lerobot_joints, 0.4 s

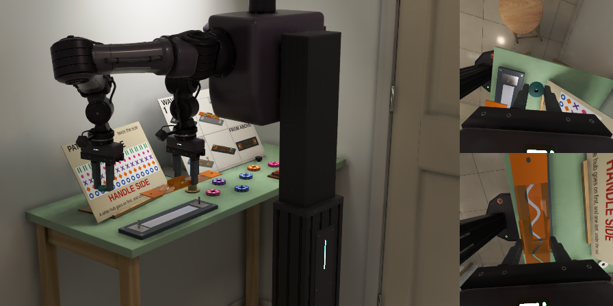R joints 90 -7 -111 107 -70 -5 110, 270 81 112, 0 -1 -100, 100 5 0, 56. L joints 105 77 -125 125 -71 -9 60, 341 320 131, 0 0 -100, 97 25 0, 31. Torso joints 800. Base. Camera -1163 1428 732, 66 -70 -27, -73 -68 0
{"right_j1.pos": 90.5, "right_j2.pos": -6.8, "right_j3.pos": -110.7, "right_j4.pos": 106.7, "right_j5.pos": -69.9, "right_j6.pos": -5.4, "right_j7.pos": 109.7, "right_grip.pos": 51, "left_j1.pos": 105.0, "left_j2.pos": 77.0, "left_j3.pos": -125.3, "left_j4.pos": 125.2, "left_j5.pos": -70.8, "left_j6.pos": -9.2, "left_j7.pos": 60.3, "left_grip.pos": 28, "t1.pos": 800.2, "forward.pos": 0.0, "left.pos": 0.0, "turn_left.pos": 0.0}

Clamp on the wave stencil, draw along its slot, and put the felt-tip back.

{"right_j1.pos": 90.6, "right_j2.pos": -5.9, "right_j3.pos": -110.8, "right_j4.pos": 107.7, "right_j5.pos": -69.6, "right_j6.pos": -5.7, "right_j7.pos": 109.7, "right_grip.pos": 45, "left_j1.pos": 105.0, "left_j2.pos": 76.1, "left_j3.pos": -125.2, "left_j4.pos": 125.6, "left_j5.pos": -71.1, "left_j6.pos": -9.2, "left_j7.pos": 61.5, "left_grip.pos": 23, "t1.pos": 800.3, "forward.pos": 4.5, "left.pos": 46.4, "turn_left.pos": 1.5}
